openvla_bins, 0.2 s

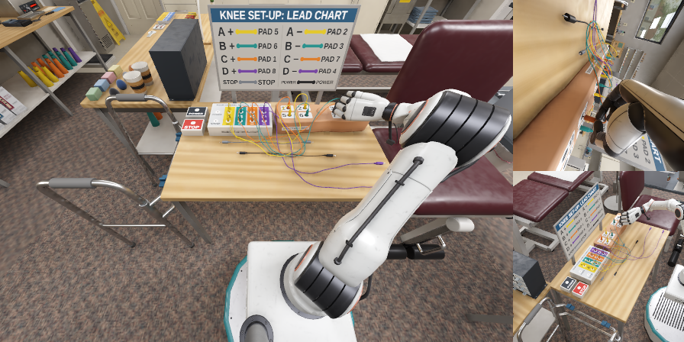R 386 -291 832, -11 -52 85, -99 4 -10, 0, tips 24 55 155, 26 75 157, 9 62 104, -14 57 92, -30 56 83. Base. Head 0 54. Camera 625, 0 -58 -81

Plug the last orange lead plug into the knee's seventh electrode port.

128 131 131 128 128 128 0 128 129 128 128 128 128 128 128 127 128 128 128 128 128 127 128 128 128 128 128
